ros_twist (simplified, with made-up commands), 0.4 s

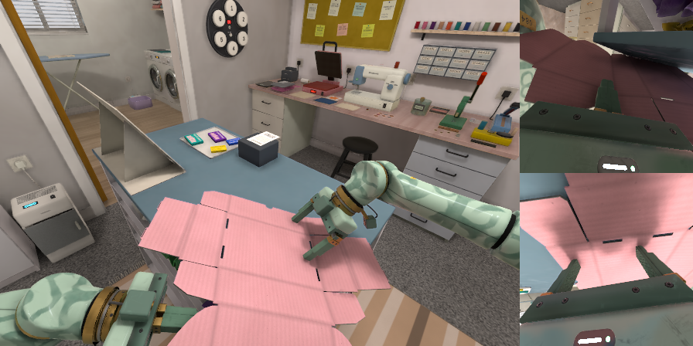R 535 -89 878, -6 62 -78, -99 -12 -2, 101. L 324 99 928, 2 -97 -22, 100 2 1, 0. Base. Head 0 35. Camera 174 24 1307, 83 -1 -56, 0 -100 2

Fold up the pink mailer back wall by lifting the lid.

right_twist: {linear: {x: 0.000, y: 0.000, z: 0.000}, angular: {x: 0.00, y: 0.00, z: 0.00}}
right_gripper: {position: 0.101}
left_twist: {linear: {x: 0.186, y: 0.003, z: 0.080}, angular: {x: 0.00, y: 0.00, z: 0.00}}
left_gripper: {position: 0.000}
cmd_vel: {linear: {x: 0.000, y: 0.000}, angular: {z: 0.002}}
head: {pan: 0.00, tilt: 0.00}
